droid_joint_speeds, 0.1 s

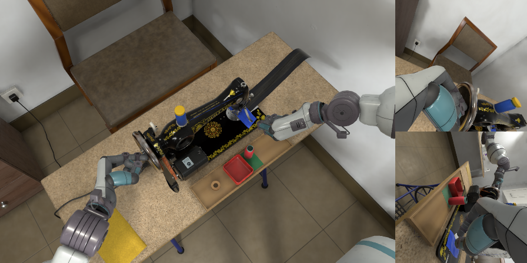R joints 63 97 -53 128 120 -15 -103, 588 -366 831, 70 0 -71, 2 100 3, 0, tips 21 46 153, 25 70 155, 9 55 92. L joints 84 56 -55 126 58 -43 107, 675 30 946, -1 -92 -38, -95 -11 30, 0, tips 30 -54 100, 27 -52 150, 8 -54 93. Torso joints 330. Base. Camera 324 61 1800, 35 -21 -91, -59 -81 -3

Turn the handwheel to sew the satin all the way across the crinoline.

[-0.01, 0.00, 0.01, 0.01, -0.02, 0.00, 0.02, 1.00, 0.000, 0.000, 0.000, 0.000, 0.000, 0.000, 0.000, 0.000, 0.000, 0.05, -0.23, -0.13, -0.57, 0.19, 0.20, -0.44, 1.00, 0.000, 0.000, 0.000, 0.007, 0.025, -0.012, 0.000, 0.000, 0.000, 0.001, 0.000, 0.000, 0.00]
